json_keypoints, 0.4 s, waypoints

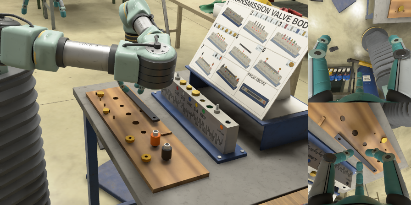R 413 -322 118, 1 0 -100, 13 99 0, 34, tips 0 -25 147, 22 12 147, -22 12 147. L 439 109 281, 0 0 -100, 0 -100 0, 142, tips 0 82 147, 71 -41 147, -71 -41 147. Base. Camera -411 -1007 644, 71 52 -48, 61 -79 4
{"right": {"points": [412.5, -321.9, 238.5, 409.6, -349.1, 118.6, 416.7, -295.8, 118.4], "thumb": [0.0, -24.7, 146.8], "index": [21.8, 12.4, 146.6], "middle": [-21.6, 12.3, 146.7]}, "left": {"points": [439.5, 109.0, 400.7, 439.2, 28.2, 280.5, 439.1, 190.3, 280.9], "thumb": [0.0, 82.0, 146.6], "index": [71.1, -41.1, 146.5], "middle": [-71.1, -41.1, 146.5]}, "base": [0.0, 0.0, 0.000]}

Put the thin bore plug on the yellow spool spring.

{"right": {"points": [357.3, -246.5, 211.0, 363.4, -272.3, 90.9, 350.1, -220.0, 91.1], "thumb": [0.0, -24.9, 146.6], "index": [21.1, 12.5, 146.6], "middle": [-21.8, 13.0, 146.9]}, "left": {"points": [439.5, 109.6, 400.5, 439.2, 28.9, 280.3, 439.0, 191.0, 280.7]}, "base": [0.0, 0.1, 0.001]}
